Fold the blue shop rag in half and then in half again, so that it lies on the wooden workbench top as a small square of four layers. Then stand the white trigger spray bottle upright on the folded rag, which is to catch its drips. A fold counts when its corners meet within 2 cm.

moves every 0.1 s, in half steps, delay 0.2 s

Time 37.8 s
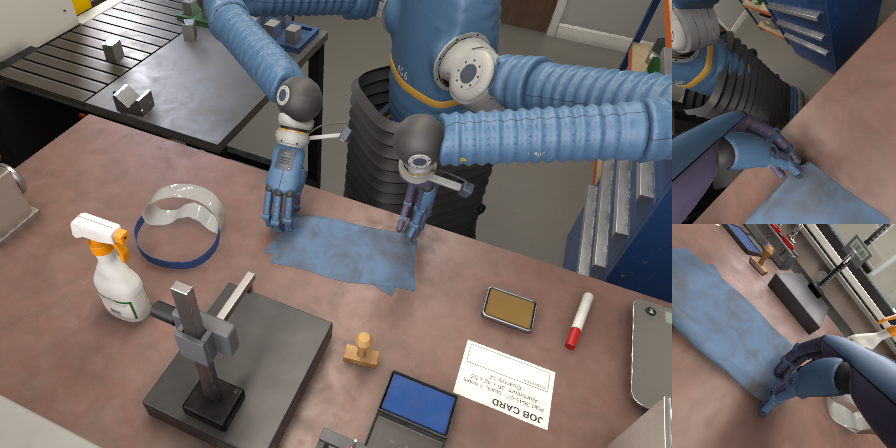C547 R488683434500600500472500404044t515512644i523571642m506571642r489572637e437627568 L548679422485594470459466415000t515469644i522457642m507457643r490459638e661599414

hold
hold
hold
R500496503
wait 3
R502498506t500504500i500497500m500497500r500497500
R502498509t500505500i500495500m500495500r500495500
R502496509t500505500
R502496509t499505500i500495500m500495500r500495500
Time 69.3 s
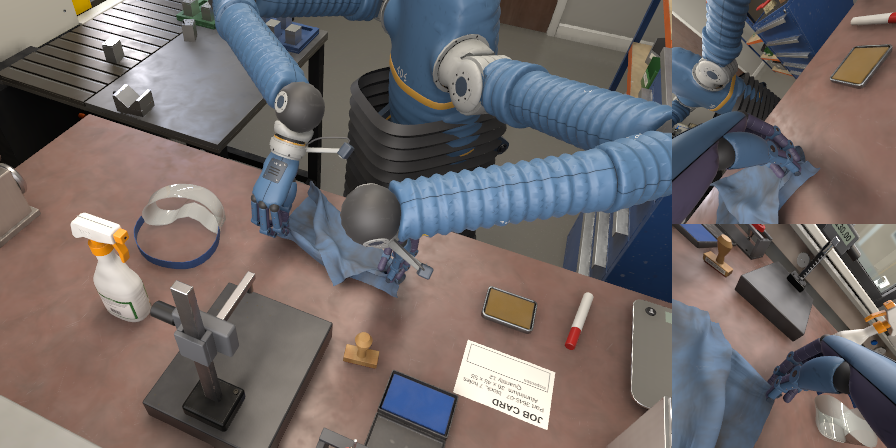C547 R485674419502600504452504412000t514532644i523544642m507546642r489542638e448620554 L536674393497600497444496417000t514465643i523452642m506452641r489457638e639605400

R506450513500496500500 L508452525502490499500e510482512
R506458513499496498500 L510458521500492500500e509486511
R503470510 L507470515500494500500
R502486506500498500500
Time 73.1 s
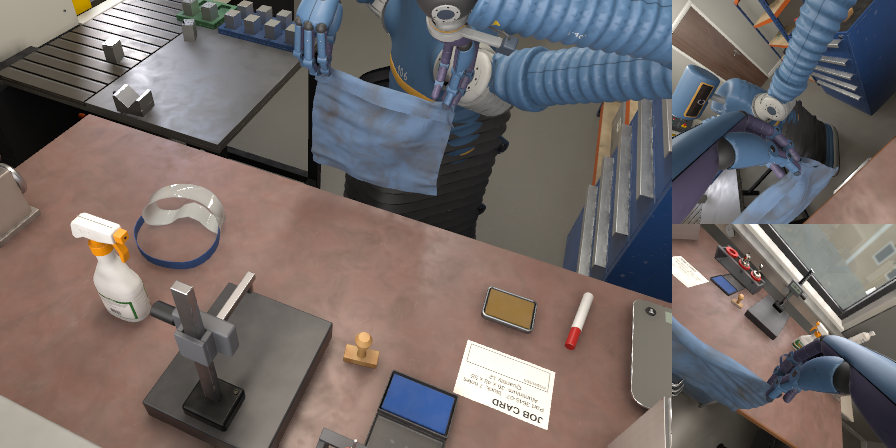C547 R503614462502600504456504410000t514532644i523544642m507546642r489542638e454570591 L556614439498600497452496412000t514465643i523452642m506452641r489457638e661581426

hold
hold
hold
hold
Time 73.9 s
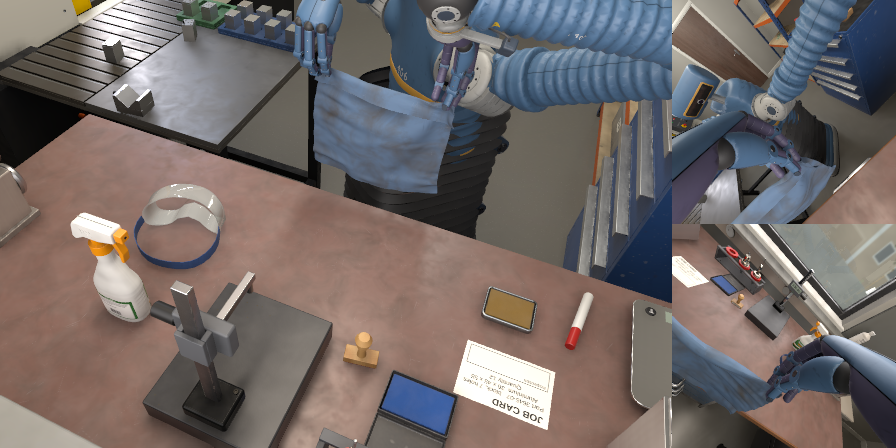C547 R503614462502600504456504410000t514532644i523544642m507546642r489542638e454570591 L556614439498600497452496412000t514465643i523452642m506452641r489457638e661581425

hold
hold
hold
hold
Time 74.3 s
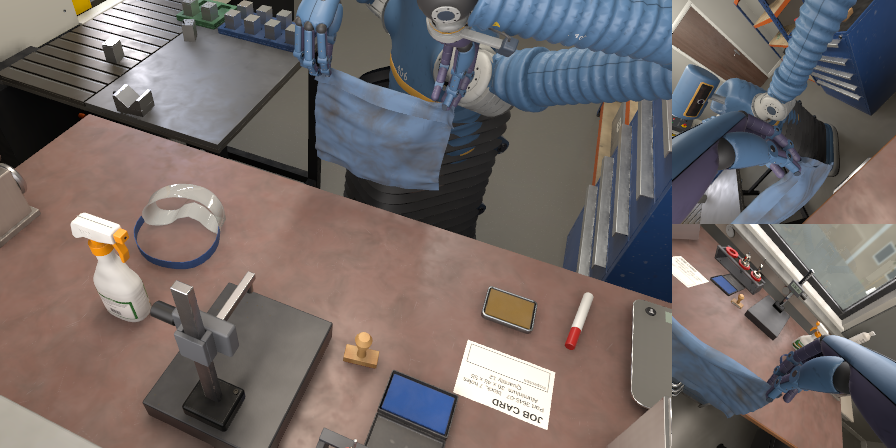C547 R503614462502600504456504410000t514532644i523544642m507546642r489542638e454570591 L556614439498600497452496412000t514465643i523452642m506452641r489457638e661581425

hold
hold
hold
hold
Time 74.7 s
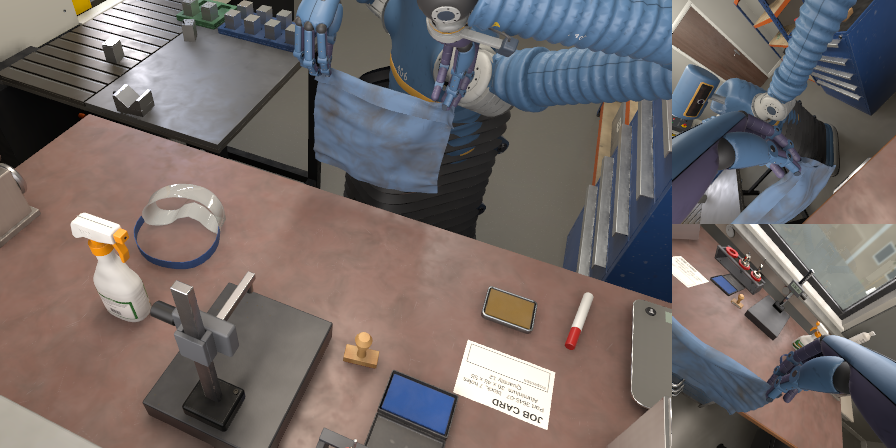C547 R503614462502600504456504410000t514532644i523544642m507546642r489542638e454570591 L556614439498600497452496412000t514465643i523452642m506452641r489457638e661581425

hold
hold
R501500504 L500500503
R498514501 L500514500
R495532494 L499532493
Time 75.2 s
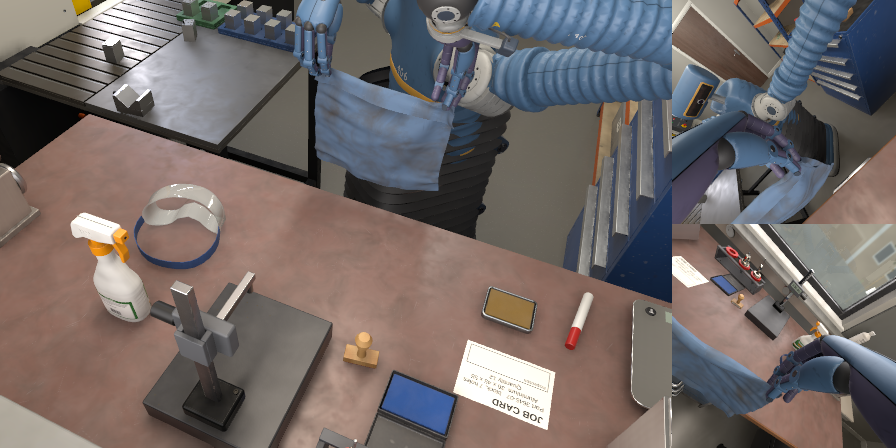C547 R503614462502600504456504410000t514532644i523544642m507546642r489542638e454570591 L556614439498600497452496412000t514465643i523452642m506452641r489457638e661581425

R488550476 L493550477498500501500e495534473
R482560460498500501500 L483560459e488534468
R477560449 L477560449e482536463
R474556446496500501500 L476556444496500501500e477538461
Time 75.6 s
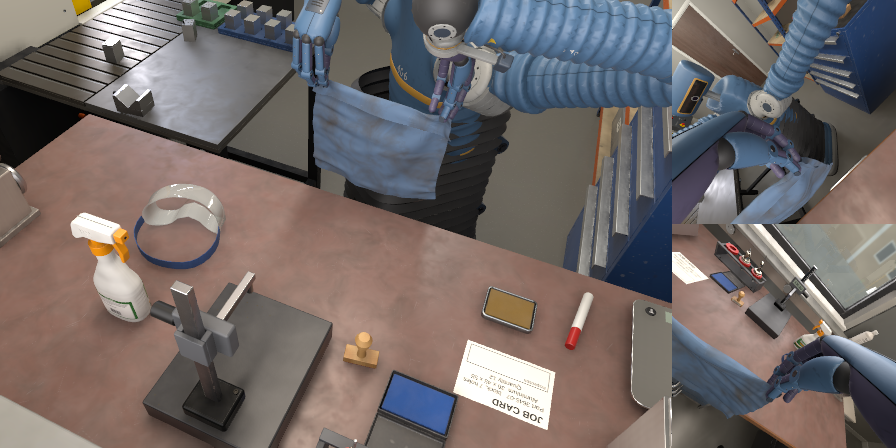C547 R501621459502600504456504410000t514532644i523544642m507546642r489542638e453573589 L555621436498600497452496412000t514465643i523452642m506452641r489457638e661585422

R476556444496500501500 L477552443e477538461
R476554444 L477552443496500501500e477538464
R477554443496500501500 L476552444496500501500e474538464
R475556443 L476554444e476538466
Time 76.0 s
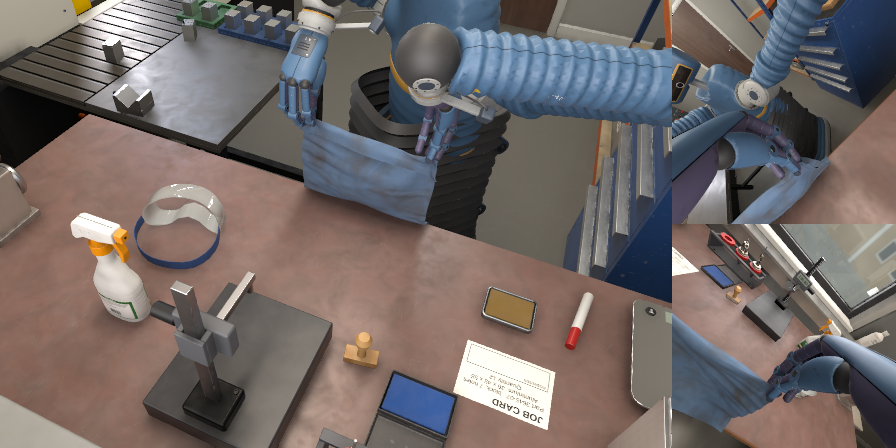C547 R495634447501600502456503410000t514532644i523544642m507546642r489542638e451580580 L550634424497600495453494412000t514465643i523452642m506452641r489457638e656592415

R476552441496500501500 L475552443497500503500e474536467
R477554443495500504500 L476554441495500504500e473538468
R477554443494500502500 L476554441494500502500e473540468
R476554444494500502500e500568445 L477554443494500502500e471530472
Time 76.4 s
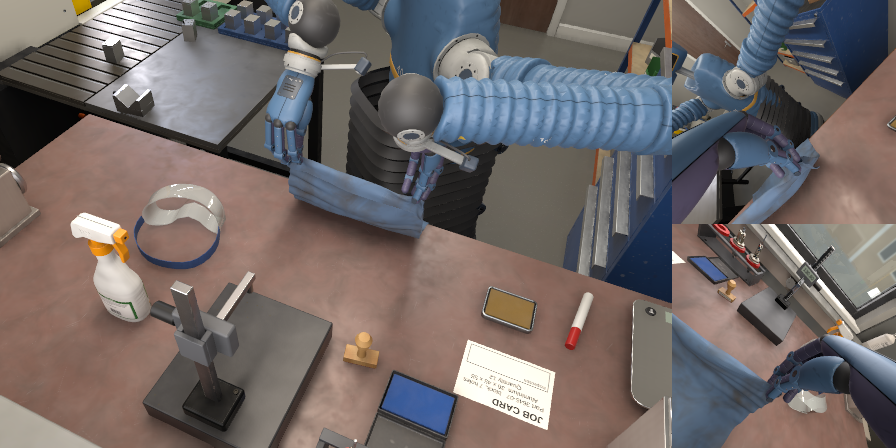C547 R490646434501600501456501410000t514532644i523544642m507546642r489542638e451588571 L544647411497600494453493412000t514465643i523452642m506452641r489457638e651598409

R475552443494500502500e494586444 L475552443494500502500e468492488
R476552441493500504500e503576445 L475550443494500502500e467488489
R476552441493500504500e510566447 L476550444491500502500e467512480
R477550443493500504500e507584447 L477550443493500504500e469534474
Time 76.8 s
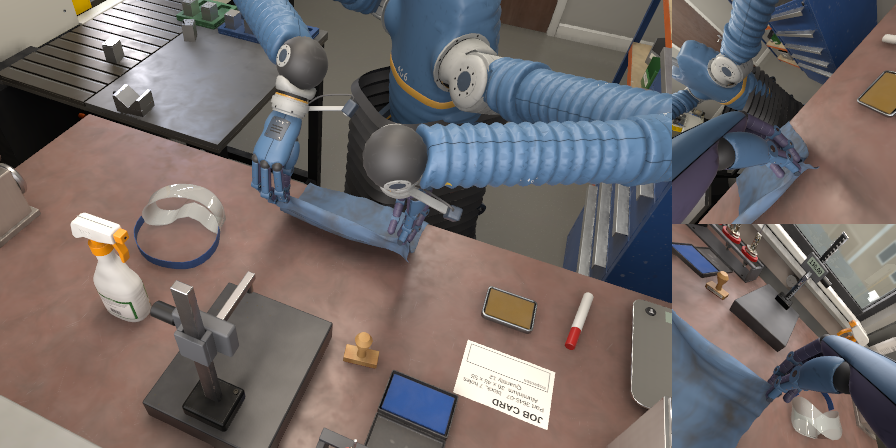C547 R485659421499600498456498410000t514532644i523544642m507546642r489542638e451600561 L539659398495599491453489412000t514465643i523452642m506452641r489457638e646602404

R480546449494500502500e507582452 L480546449494500502500e471534475
R484540456494500502500 L481538456494500502500e476532478
R486528465494500502500 L486528465494500502500e480524483
R489524475 L491524474e483520486
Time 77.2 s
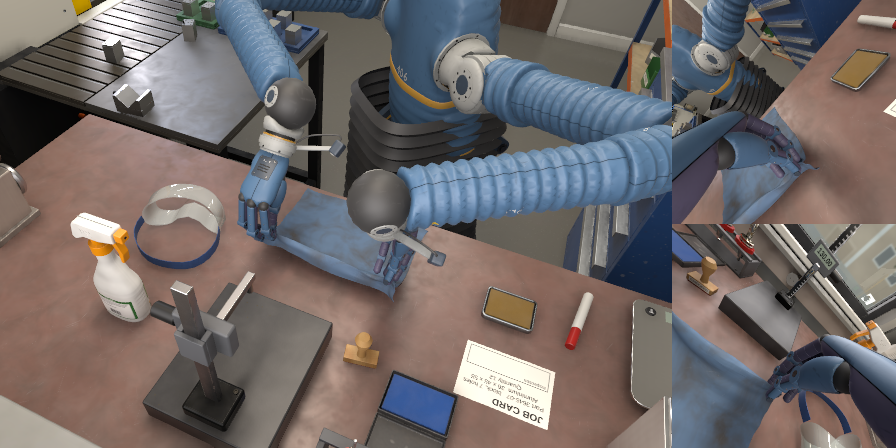C547 R479670408497600494456493410000t514532644i523544642m507546642r489542638e451615552 L533671385494599487453485413000t514465643i523452642m506452642r489457638e639605401

R495522491e506536479 L497520490e488518489
R501522504e498542489 L501520504498500501500e496518493
R506518516e492542497 L506516516
R508514519e492538499 L508514522
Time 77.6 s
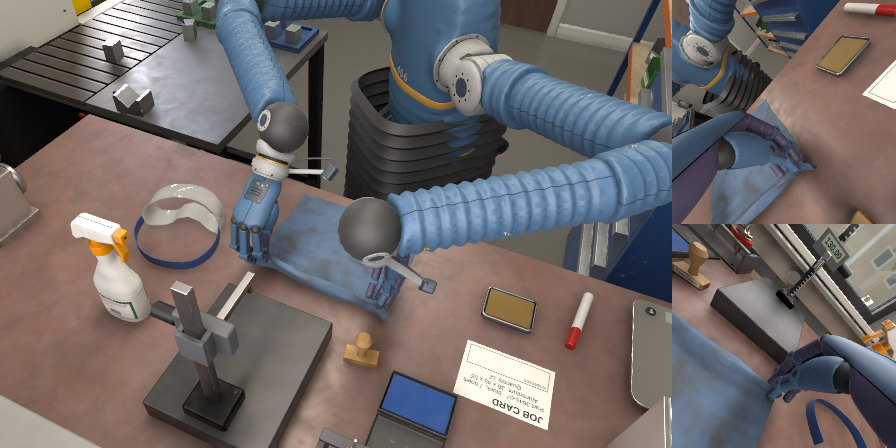C547 R476677402496600492456491410000t514532644i523544642m507546642r489542638e453621548 L531677379493599485453483413000t514465643i523452642m506452642r489457638e636608398

R508512522 L508510522
R508506519 L508506519
R505502512 L506502510
hold
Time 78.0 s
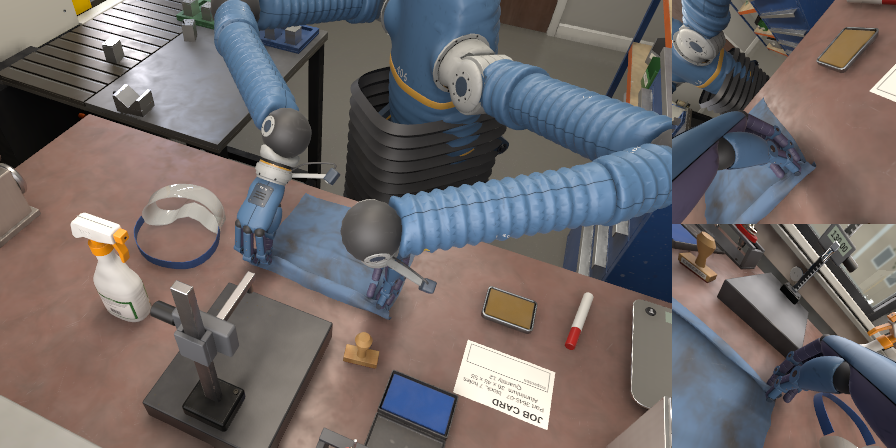C547 R478681405496600491456491411000t514532644i523544642m507546642r489542638e450627550 L532681382492598484453482413000t514465643i523452642m506452642r489457638e638609399

hold
hold
L501496504
hold
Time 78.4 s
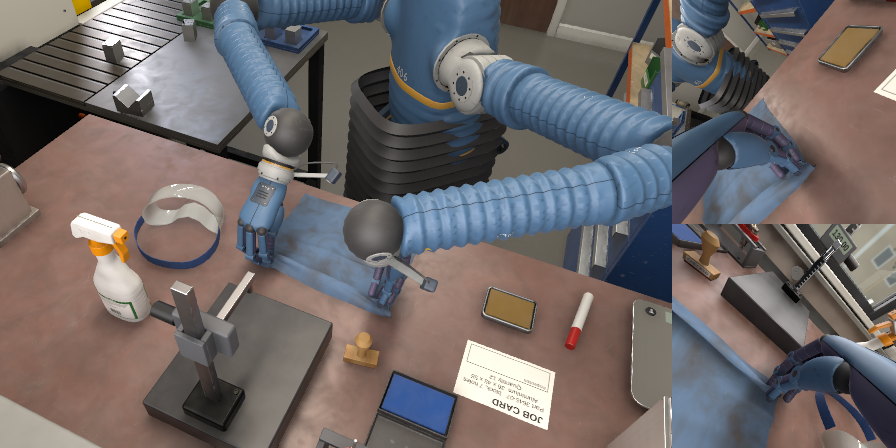C547 R478682406496600491456491411000t514532644i523544642m507546642r489542638e449627551 L532682383493598484453482413000t514465643i523452642m506452642r489457638e639609399

hold
L501494504
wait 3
R502494499490500503500 L500492500490500503500
R500490494481500508500 L497490497481500508500
R498488491477500510500 L496488493477500510500
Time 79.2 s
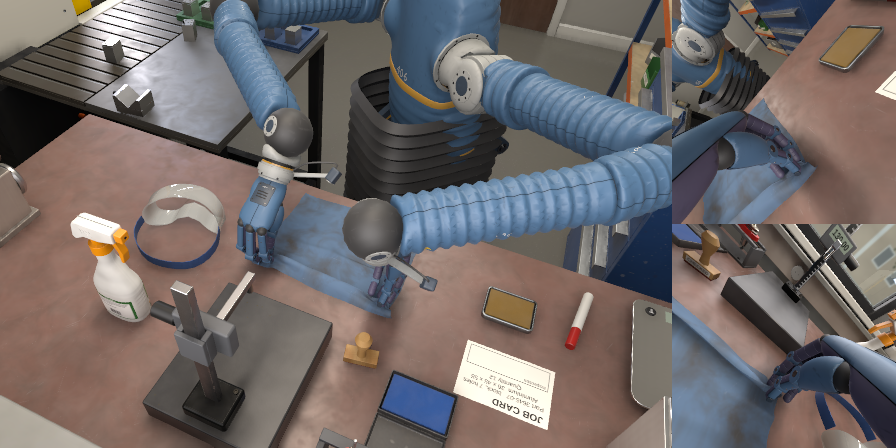C547 R478682406496600491456491411000t514532644i523544642m507546642r489542638e449627551 L532681383493598484453482413000t514465643i523452642m506452642r489457638e639609399

R495490488478500508500 L495488488478500508500
R493492485480500507500 L493492485481500508500
R495494485482500507500 L493492485482500507500m499505498
R499494493488500505500 L498494491488500505500
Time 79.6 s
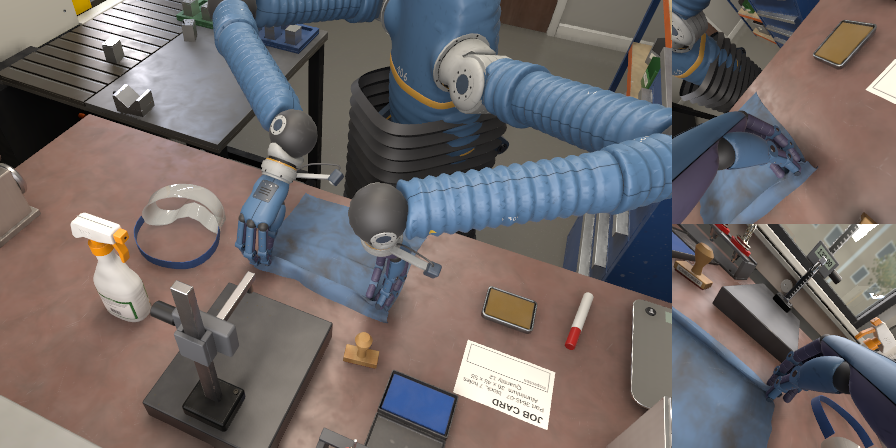C547 R477680403490597477457475413000t514532644i523544642m507546642r489542638e447627553 L531680381487594470455467417000t514465643i523452642m506452642r489457638e642606401

hold
R500496503 Lt502483498
hold
hold
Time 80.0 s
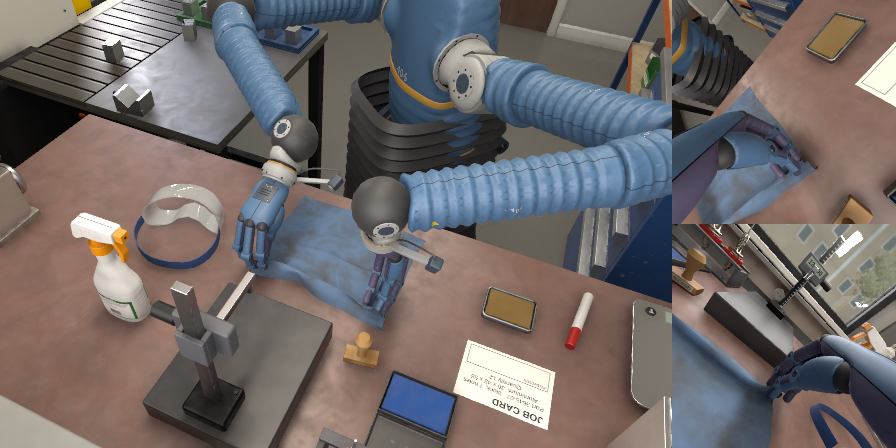C547 R476679401487594469458467415000t514532644i523544642m507546642r489542638e447629553 L530679378483591462456459420000t514464643i523452642m506452641r489457638e643605402

hold
R501494502t502515499i498493496m499497498r500502500 L501494502t502486499i498507497m500503499r500498500
R500492500t501504501i500504499m499505499r500510500 L500494500t501499501i499498499m500495500r500490501
R499492498t501491501i500515500m499515500r500521501 L499492498t501512501i500487500m500486500r500483501
R499492498t501485501i500518500m500515500r500516500 L499492498t501518500i500485500m500484500r500480500
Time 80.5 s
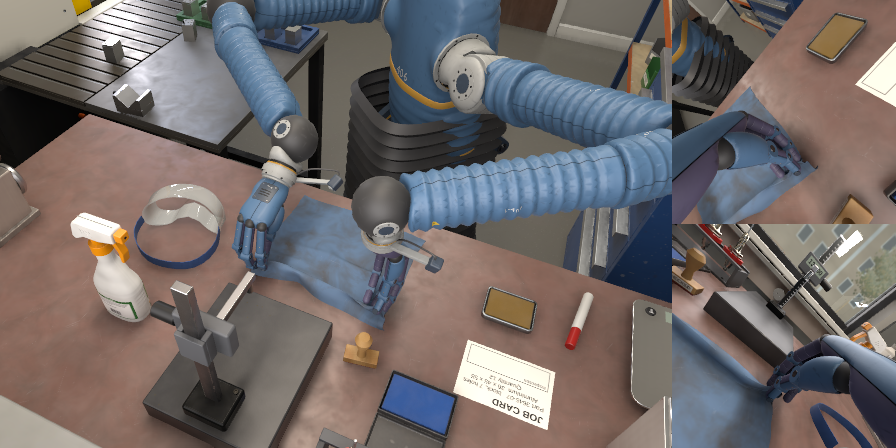C547 R476680400487594469458467416000t514532644i523545642m507547642r489542638e447629553 L530679378483591462456459420000t514464643i523452642m506452642r489457638e643605402

R500488500t500483500i500516500m500513500r500510499 L500488500t500517500i501486501r500487499e492500497
R501482502t500492500i500507500m500506500r500506499 L501484502i500494501
R503472503504500499500m500502500 L501474502504500499500t500503500
R504464505510500497500 L502466506507500496500t500501500
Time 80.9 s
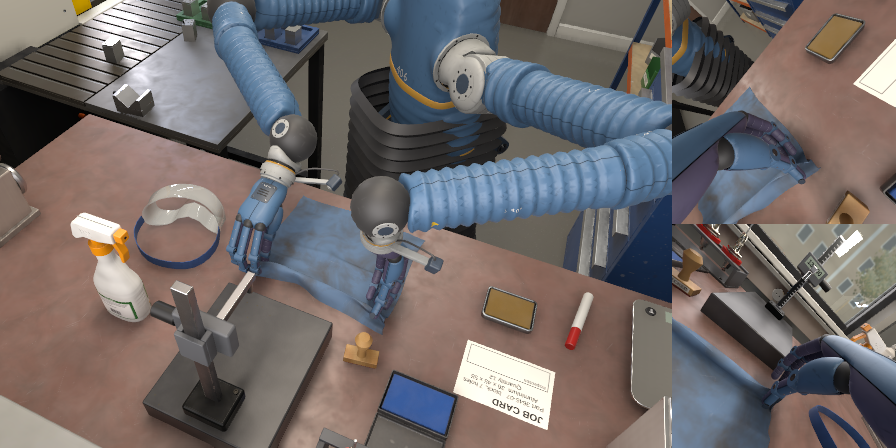C547 R475679400487594469458467416027t515520645i523563642m506563642r489561638e447628553 L529678377483591463456459420027t515478644i523437642m506436642r489436638e642605402

R510462518516500494500 L506462513516498494500
R516466534522498492500 L511464525520496493500
R522482547525498489500 L513480536523496490500e490504495
R526500552525498489500 L516498544523494490500e492508494
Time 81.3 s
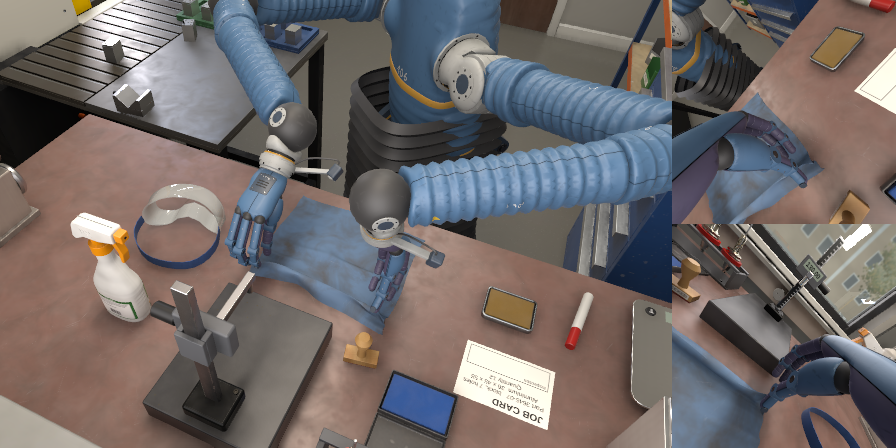C547 R477673401489596475458473413031t515518645i523565642m506565642r489565637e449623552 L530673378486594468456465417031t515482644i523435643m506435642r489435637e641604402

R527510553523498490500 L518510548525492489500e496516493
R526510552522496492500 L520510548525492492500e499518493
R523510546520496493500 L518512543520494493500
R517506535516498494500 L513506534516496494500
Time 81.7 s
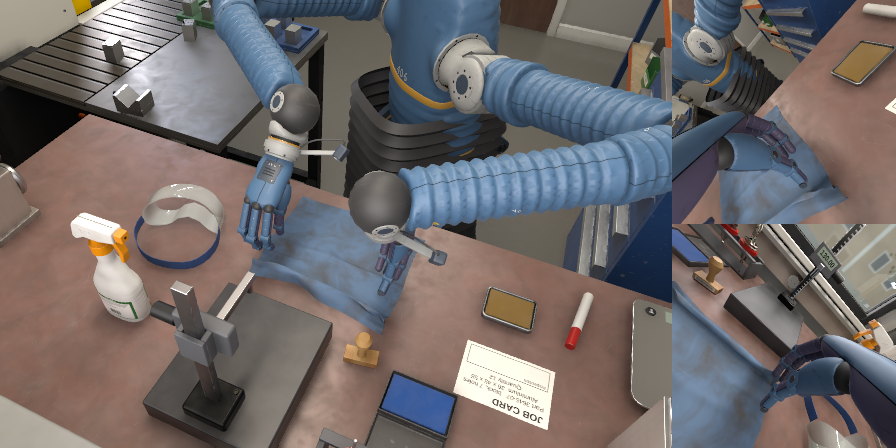C547 R482672412497600492458492410031t515518645i523564642m506565642r489565637e448620554 L533672387494599484458483411031t515482644i523435643m506435642r489435637e641604401

R510502521 L507504520
L502500509504498499500
R501496504
L501494502500500500500
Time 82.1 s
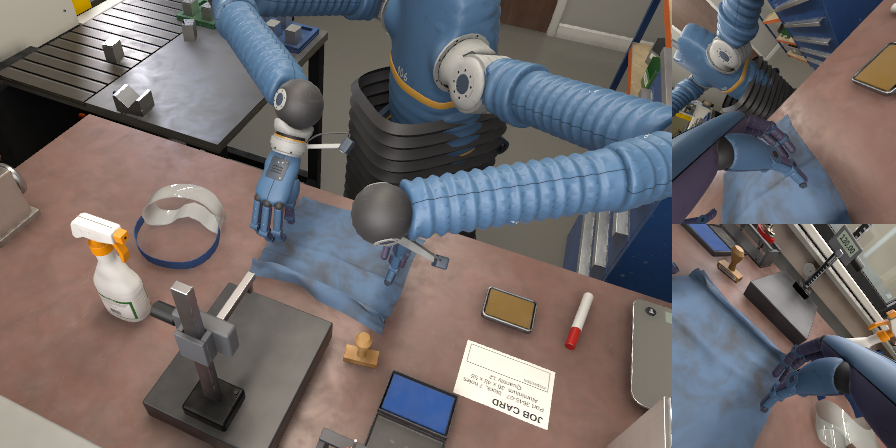C547 R486675419501600503459504409031t515518645i523564642m506565642r489565637e447620555 L536675394498600496460496408031t515482644i523435643m506435642r489435637e642606401

hold
R496502498t500497499i500503500m500503500r500503500 L500504500500502500500t500503500i500497499m500497500r500497500
R489514491500502500500 L496516498498506501500
R488526489500504500500 L493526498498506501500
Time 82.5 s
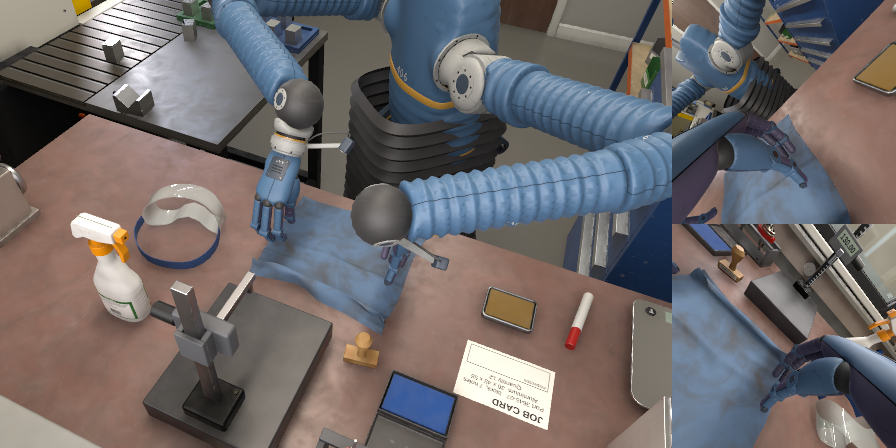C547 R486675420501600503459504409031t515518645i523564642m506565642r489565637e447620555 L536675394498600497461496408031t515482644i523435643m506435642r489435637e642606401

R493528495t500499500 L496526498i500499500r500499500e487520488
R500524500 L501524502
R503516503 L503516503
R504512505 L501512504
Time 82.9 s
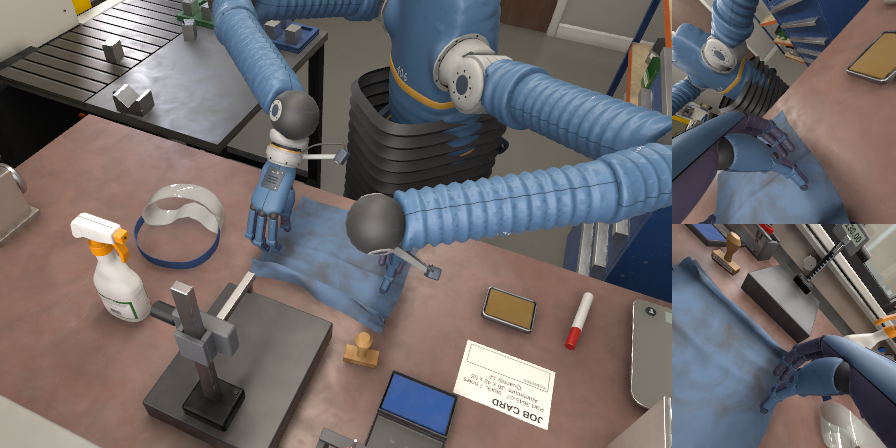C547 R484680417502600504458504410036t515516644i523567642m506567642r489568637e448623554 L535680393498600496458496409037t515485644i523432642m506432642r489432637e640610399

R501508504 L500508503
R500504503
hold
L501502502i500500501
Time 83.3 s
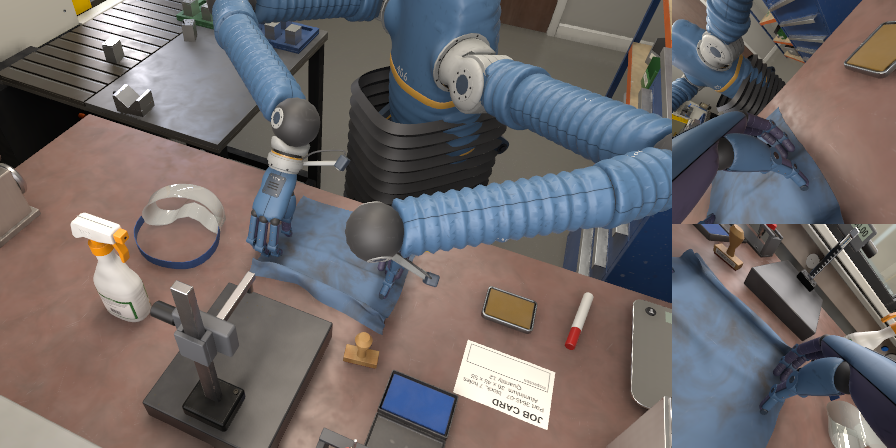C547 R484683418502600503458504410037t515515644i523567642m506567642r489568637e447624554 L535683394498600496458496409037t515485644i523433642m506432642r489432637e640611399

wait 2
Rt500504500i500497500m500497500r500497500 Lt500496500i500502500m500503500r500504500
Rt500505500i500496500m500495500r500495500 Lt500495500i500504500m500504500r500505500
Ri500496500 Lt500495500m500504500r500505500
Rt500505500i500496500m500495500r500495500 Lt500495500i500504500m500504500r500505500
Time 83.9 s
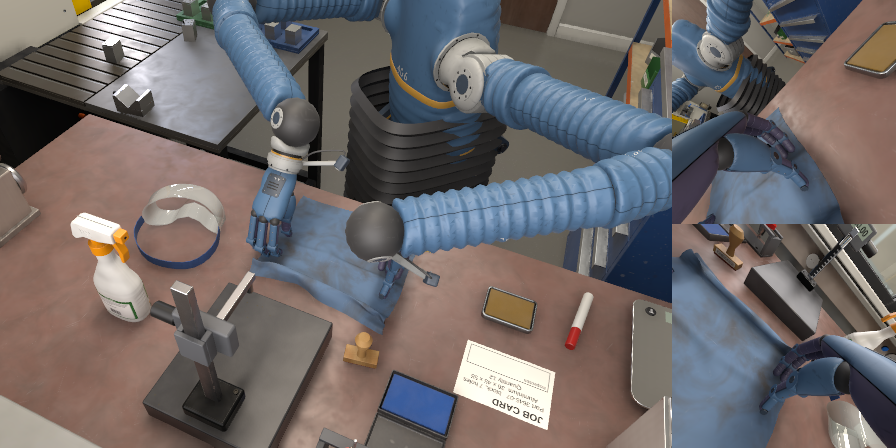C547 R484683418502600503458504410036t515515644i523567642m506567642r489568637e447624554 L535683394498600496458496409037t515485644i523433642m506433642r489433637e640611398

Rt500505500i500496500m500495500r500495500 Lt500495500i500504500m500504500r500505500
Rt500505500i500496500r500495500 Lt500495500m500504500r500505500
Rt500505500i500496500m500495500r500495500 Lt500495500i500503501m500504501r500505500
Rt500505500i500496500m500495500r500495500 Lt500495500i500503501m500504501r500505500
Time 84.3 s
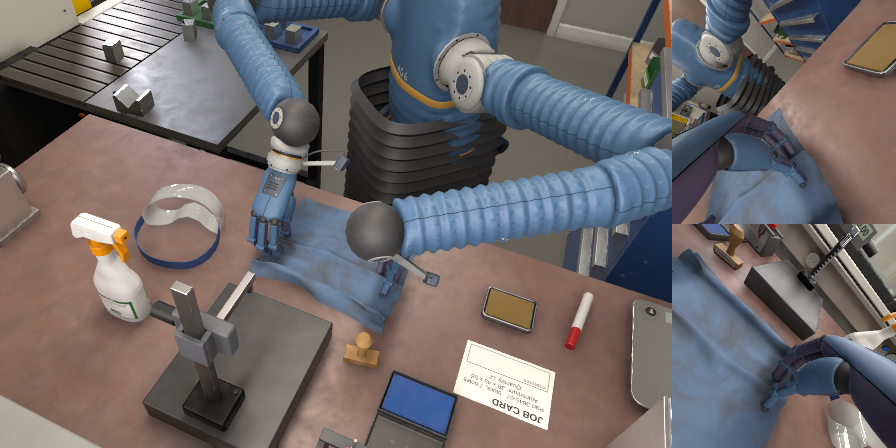C547 R484683418502600504458504410027t515519644i523561642m506560642r489561637e447624554 L535683393498600496458495409028t515481644i523439642m506438642r489440637e640611399

Rt501500500i500496500m500495500r500495500 Lt500495500i500504500m500505500r500505500
Rt500499500i500496500m500495500r500495500 Lt500495500i500505500m500506500r500505500
Ri500496500m500495500r500495500 Lt500495500i500505500m500506500r500505500
Ri500496500m500495500r500495500 Li500504500m500505500r500505500
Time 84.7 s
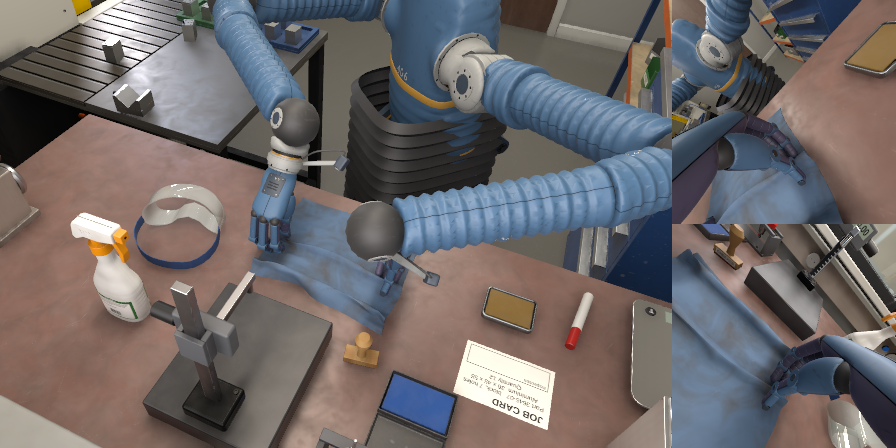C547 R484683418502600504458504410019t515521644i523556642m506554642r489555637e447624554 L535683393498600496458495409019t514478644i523443642m506444642r489446638e640611399

Ri500496500m500495500r500495500 Lt500495500i500504500m500506500r500505500
Ri500496500m500495500r500495500 Lt501495500i500504500m500506500r500505500
Ri500496500m500495500r500495500 Li500504501m500506500r500505500
Ri500496500m500495500r500495500 Lt501495499i500504500m500506499r500505500
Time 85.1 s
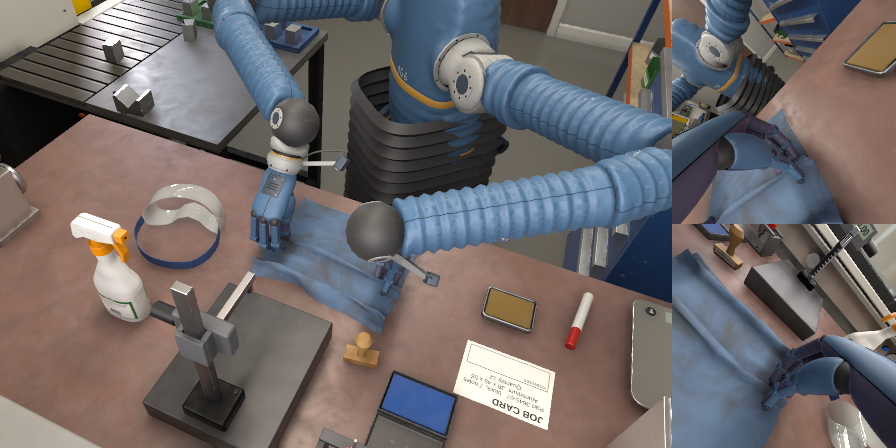C547 R484683418502600504458504410015t514520644i523551642m506548642r489548637e447624554 L535683393498600496458495409011t514476644i523449642m506451643r489452638e640611399

Ri500495500 Lt500495500i500505500
Ri500495500 Lt500495500i500505500
Ri500495500 Lt501500500i500505500
Rt500504500i500499499m500499499 Lt501493500i499502499m500502499
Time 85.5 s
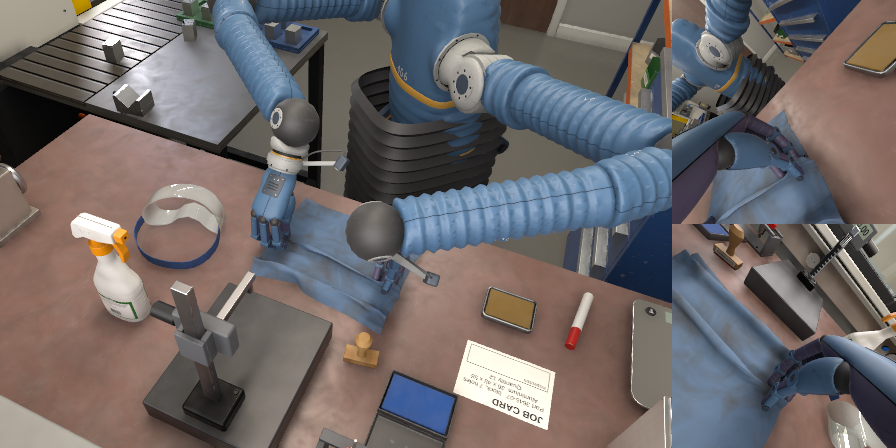C547 R484683418502600504458504410009t515520644i523546642m506542642r489542638e447624554 L535683393498600496458495409001t515472644i523454642m506457642r489458638e640611399

Rt501511501i499497498m500497499 Lt501486500i498504497m500504498
Rt501518500i498495497m500495498 Lt501480498i498506495m500505497
Rt501518500i498494497 Lt501481499
Rt501516500
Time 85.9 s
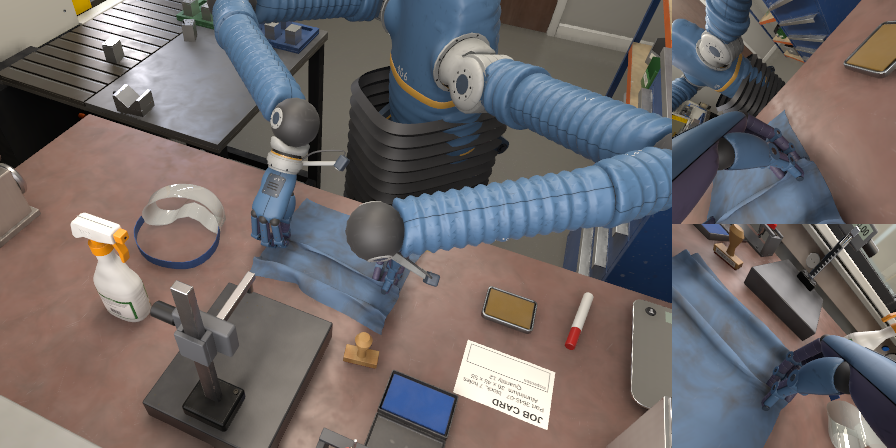C547 R484683418502600504458504410005t514521644i523542641m506541641r489542638e447624554 L535683393498600496458495409000t515472644i522457642m506458642r489459638e640611399

Rt501516500i498494498 Li498507497
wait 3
R501492502i499494497 L500490503
R501480502 L498478504
R504464502 L500462506e493492501
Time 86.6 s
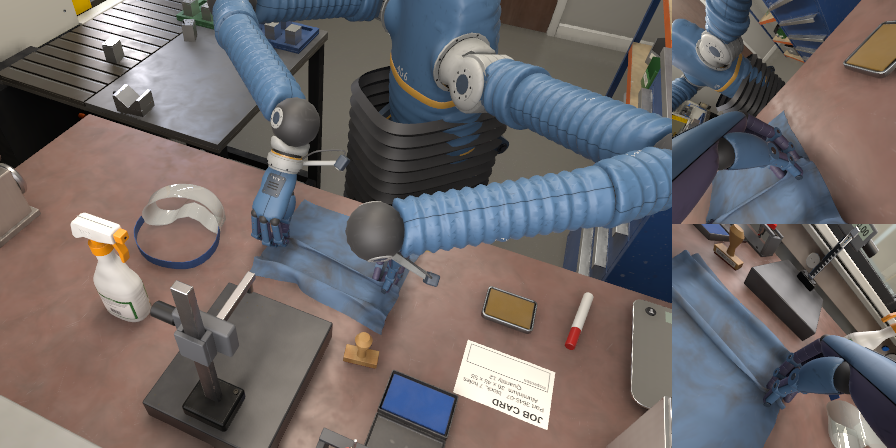C547 R484683418502600504458504410000t514526645i522540641m506539641r489542638e447624554 L535683393498600496458495409000t514470644i523457642m506457642r489459638e640611399

R508448509 L502448511e497482505
R516436525 L509436529e506476510
R521430543 L516430544e514472517
R524434556 L524434556e521470521
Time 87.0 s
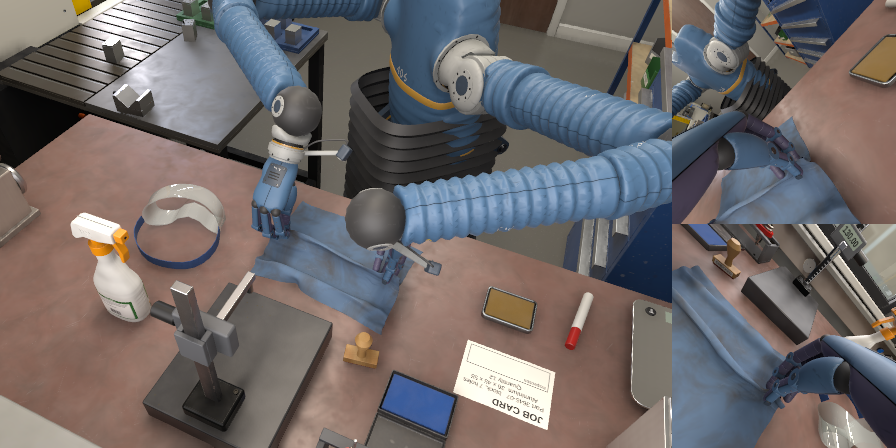C547 R485675418502600504458504410000t515527645i523541641m506540642r489542638e448621554 L535675395498600496458496409000t514470644i523456642m506457642r489459638e640608400

R526442562 L529442562e526472525
R528444563 L531444563e528472526
R529446565e496452532 L531446563e529472528
R529448567e504434539 L532450565e529474528
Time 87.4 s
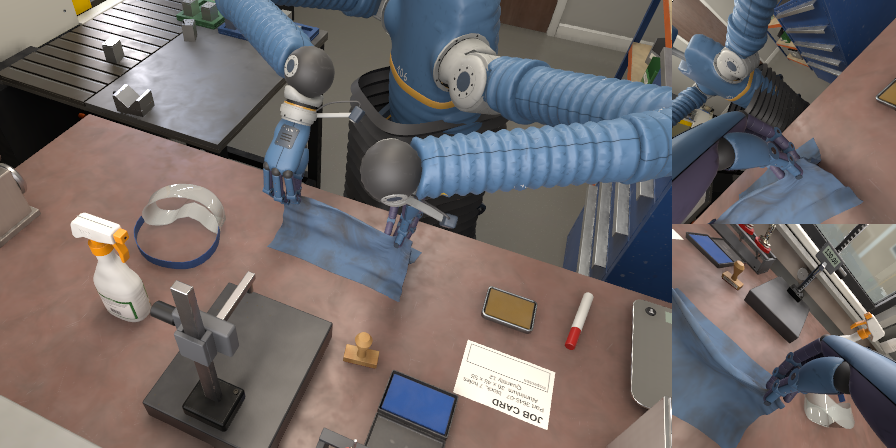C547 R490663430501600503457503410000t515527645i523541641m506540642r489542638e446612561 L540662406498600496458495410000t514470644i523456642m506457642r489459638e646600405

R530450569e503440537 L532450568e528476529
R531454571 L531454571e528478529
R533460572 L531460571e526480530
R533462572 L531462573e529482531
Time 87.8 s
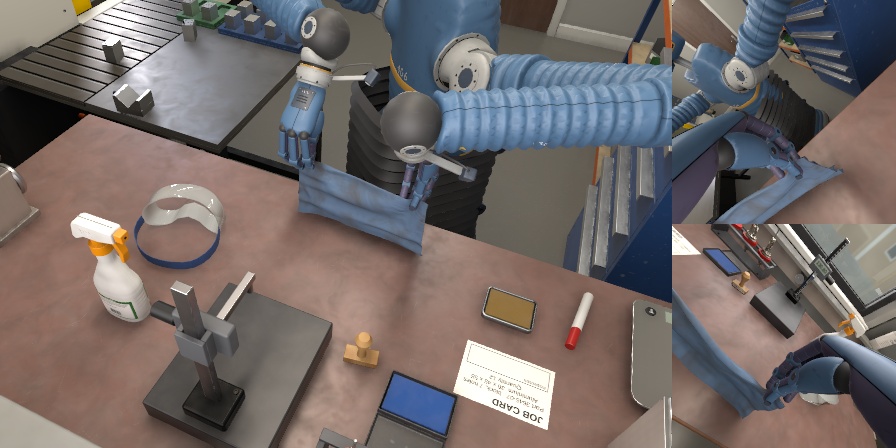C547 R497652443501600503458503409000t515527645i523541641m506540642r489542638e445600571 L547652420498600496458495409000t514470644i523456642m506457642r489459638e654593413

R534464571 L531464573e529484531
R531468563 L529468565e525486526
R526474552 L524474553e518490521
R518480537 L517480538
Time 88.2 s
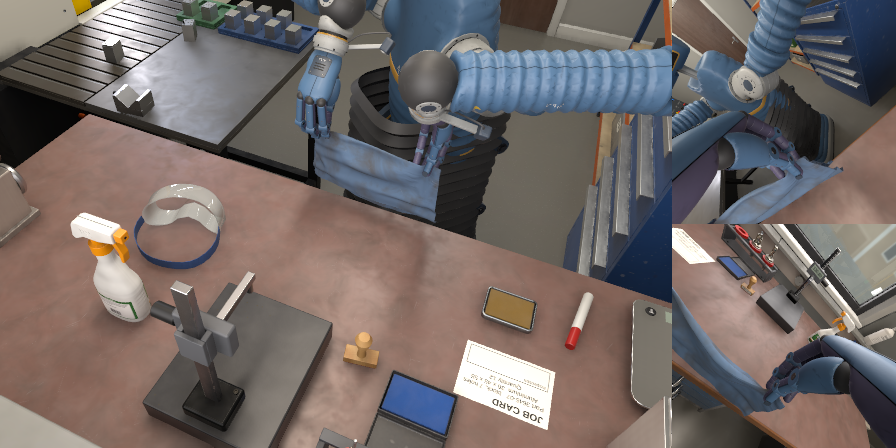C547 R504645458501600503458503410000t515527645i523541641m506540642r489542638e443593580 L554645434498600496458495410000t514470644i523456642m506457642r489459638e661588420

R512486526 L512486526
R506490516 L505490515
hold
hold
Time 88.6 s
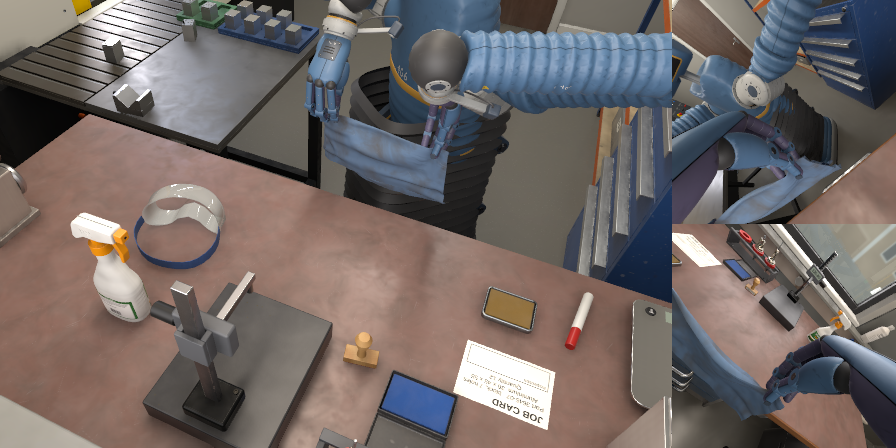C547 R507642465501600503458503410000t515527645i523541641m506540642r489542638e443590585 L557642441498600496458495409000t514470644i523456642m506457642r489459638e665586425

hold
L503496503
hold
hold
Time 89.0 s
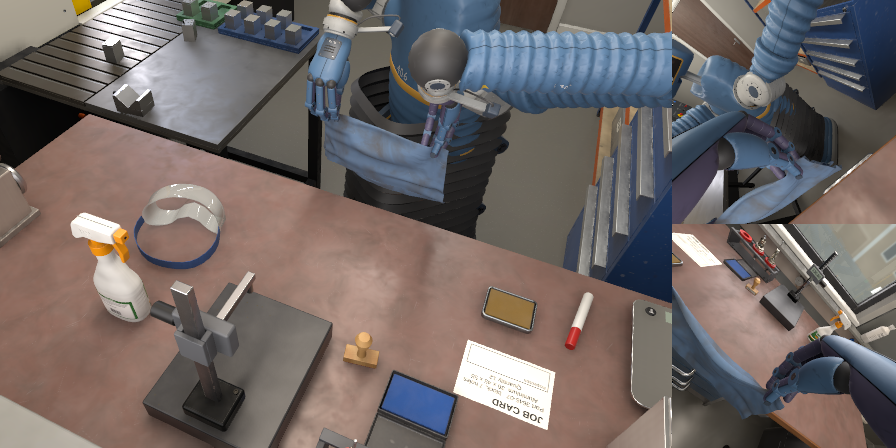C547 R507642465501600503458504410000t515527645i523541641m506540642r489542638e443590586 L557642442498600496458496409000t514470644i523456642m506457642r489459638e665585425

hold
hold
hold
hold
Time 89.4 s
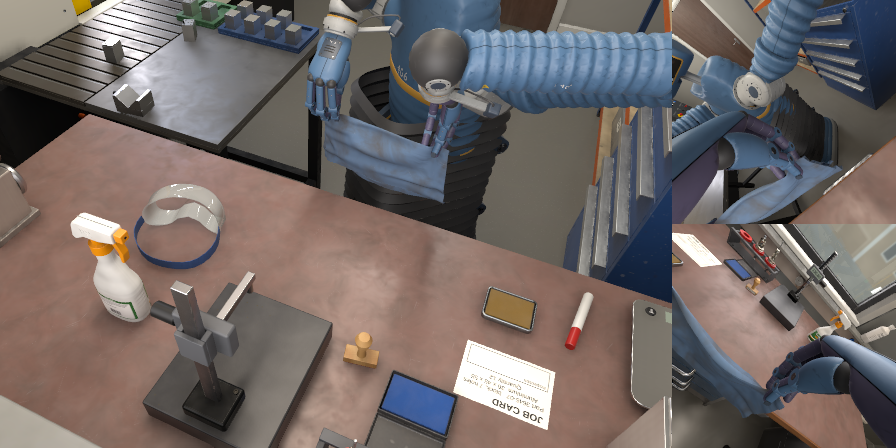C547 R507642465501600503458504410000t515527645i523541641m506540642r489542638e443590586 L557641442498600496458496409000t514470644i523456642m506457642r489459638e665586425

R495506488 L495508488502502499500
R487518472502500499500 L488520474e481514474
R475534453503500497500 L479536454503500497500e473520465
R469544442504500499500 L475544440506500498500e466530458
R469550437506500498500 L472548434510500497500e457538450
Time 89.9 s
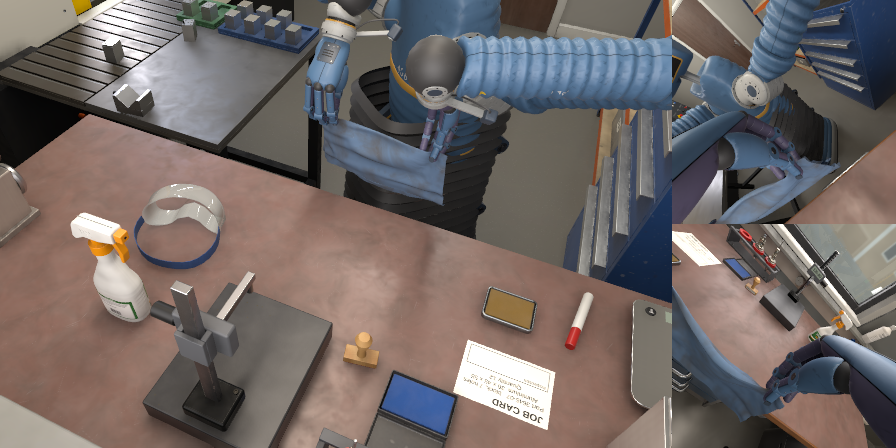C547 R506644462502600504458504410000t515527645i523541641m506540642r489542638e443592583 L556644439498600497457497410000t514470644i523456642m506457642r489459638e663587423

R471548435507500496500 L470548434512500495500e454544447
R471546435507500496500 L470548434513500494500e449548444
R469548437509500495500 L470550434515500493500e445556442
R468548435510500497500 L470548434516500491500e446560443
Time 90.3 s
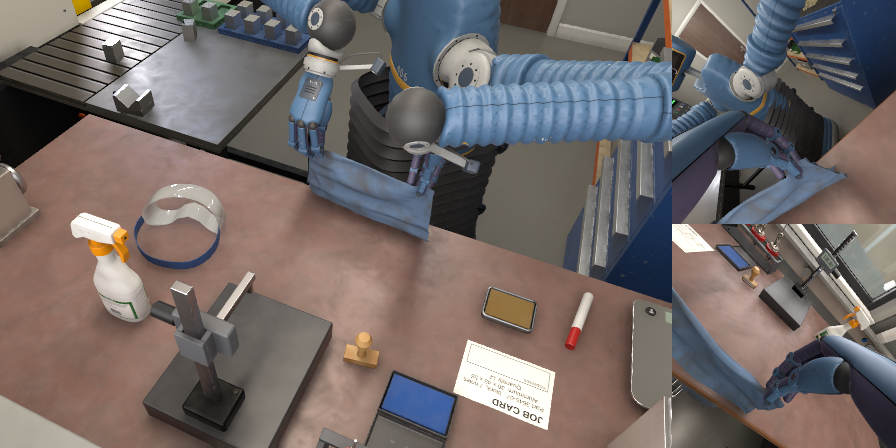C547 R499654449504599509458510410000t515527645i523541641m506540642r489542638e444599573 L550654425501600504457504410000t514470644i523456642m506457642r489459638e655593413

R471552435510500497500 L471550435516500491500e445568445
R472552437509500495500 L471552435515500493500e446572449
R472552440507500496500 L472554440513500494500e448570455
R474546448506500498500 L474548448512500495500
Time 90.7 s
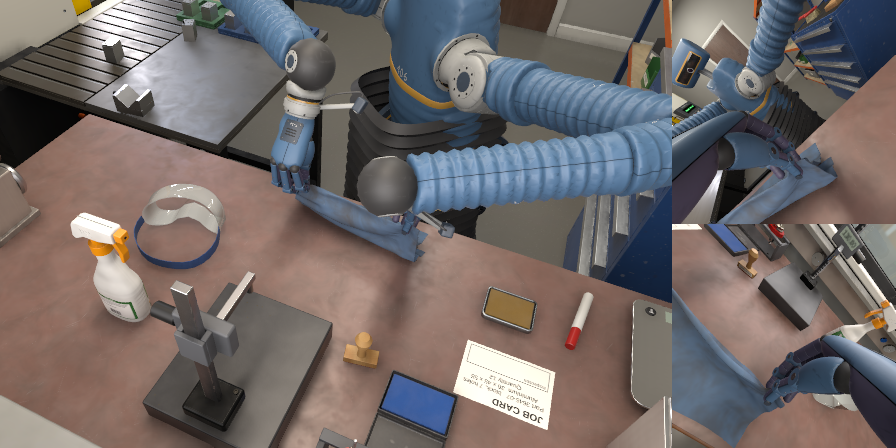C547 R493665435508598517459519411000t515527645i523541641m506540642r489542638e447608561 L543666411508598517458519411000t514469644i523456642m506457642r489459638e644605402

R479538457506500498500 L481538456509500495500
R485530468504502499500 L485528468507500496500
R489522475503502500500t501514499 L488520476506500498500
R495508488500500500500 L494510487
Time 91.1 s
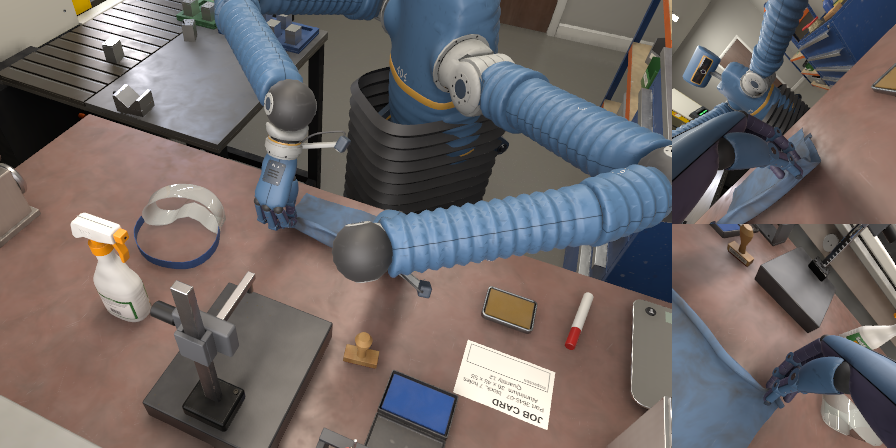C547 R487676423511597523459526412000t515527645i523541641m506540642r489542638e451617551 L537676400512596526459529414000t514469644i523456642m506457643r489459638e634617395

hold
Rt501515499
hold
hold
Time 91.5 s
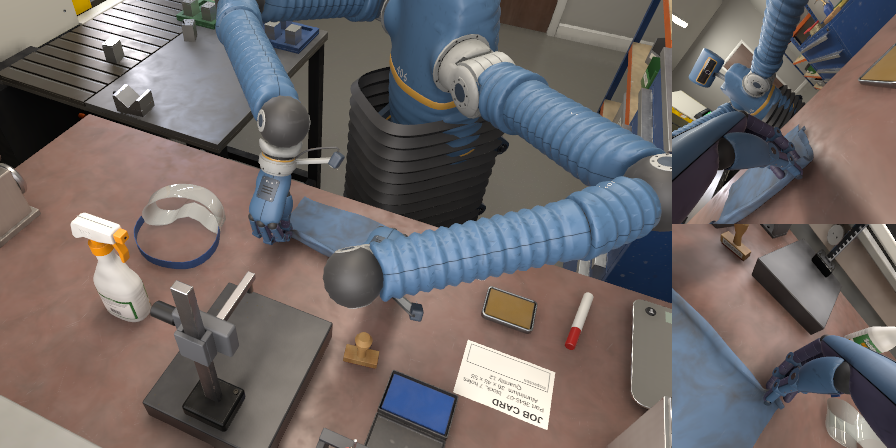C547 R485680420512596525459527413000t515527645i523541641m506540642r489542638e453620548 L536680396514595529459532414000t514469644i523456642m506457643r489459638e631619393

Ri498493497
R500496500t501512499i498496497m499499498r500502500 Lt502486499i498505497m500504498r500498500
R499494498t501502500i500508500m500511500r500511501 L500494500t501496500i500495499m500494499r500490500
R499494498t500491500i501519501m500521501r500524502 L499492498t501508500i501484500m500483500r500480501
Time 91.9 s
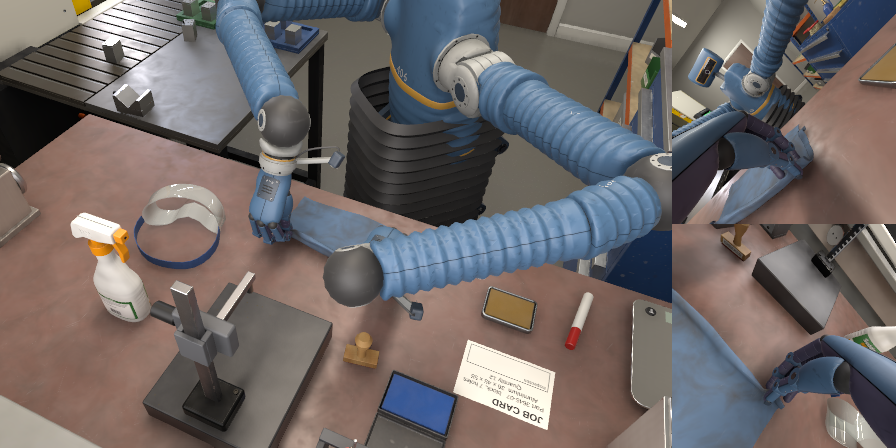C547 R485680420511596524459527413000t515527645i523541642m506540642r489542638e453620548 L536680396514595529459532414000t514469644i523456642m506457643r489459638e631619393

R499494496t500486500i502525501m500525501r501519500 L499492496t500513500i501481500m500482499r500484500
R499494496t500486499i500520500m500518500r501511498 L500494497t500515500i500484501m500485500r500490499
R499494496t500493500i499510500r500507499 L500494497t500507500i500493501r500493499
R497486497 L499490498
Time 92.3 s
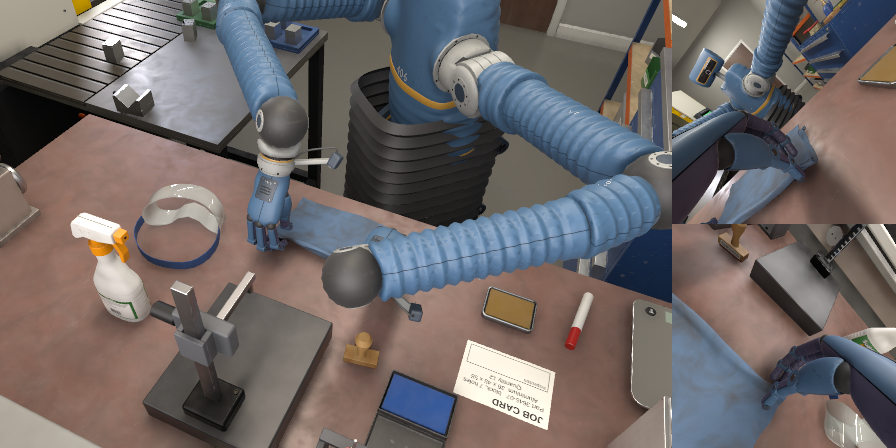C547 R485679418512596524459527413029t515519645i524563642m506563642r490563638e454620547 L535679395514595529459532414023t515478644i523439642m506440642r489441638e630618393

R497472497t500499500 L499486498
R494456502498496504500r500501500 L500480500e490486501
R491444511493490511500 L500474497e489482502
R482446526484482519500 L503466500498500501500
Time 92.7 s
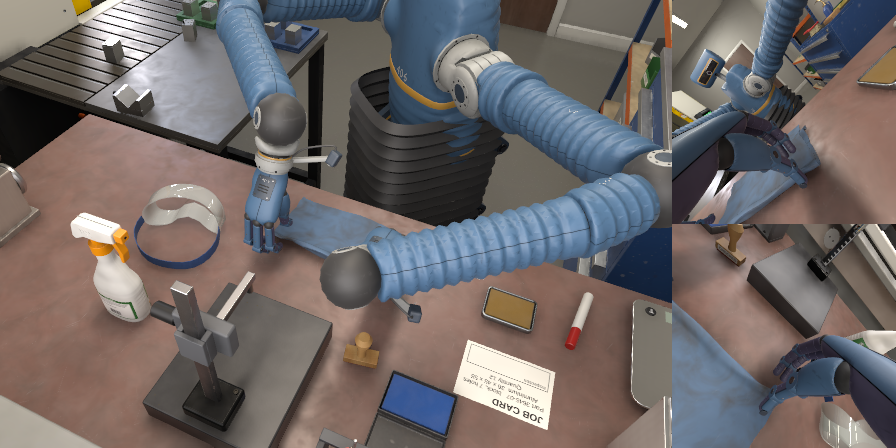C547 R484676417511596524459527413039t515514645i523568642m506568642r489569638e455619546 L535678394514595529459532414032t515482644i523435643m506435642r489435637e629617393

R475462542477472528500 L509464508497500505500
R472478550475468532500 L519466516495500512500e534518505
R478488548476470531500 L525478520493500514500e542506512
R481494545478472530500 L528486523493500514500e538486517
